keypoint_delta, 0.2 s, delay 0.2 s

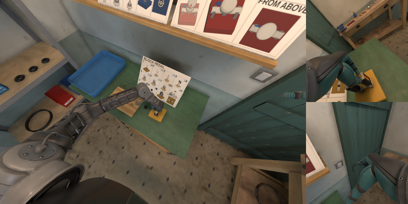R 415 234 134, 0 82 57, 100 0 -1, 96, tips 15 -12 123, 21 106 124, 4 106 125, -13 107 122. L 29 708 277, 0 100 1, -92 0 40, 3, tips 15 -33 124, 16 -58 124, 6 -44 68, -10 -41 60. Base. Head 31 64. Camera 846, 0 90 44, 100 0 0

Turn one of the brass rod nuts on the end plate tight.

R500500500 L499499500504500483496500514t501500500i500500500m500500500r500500500
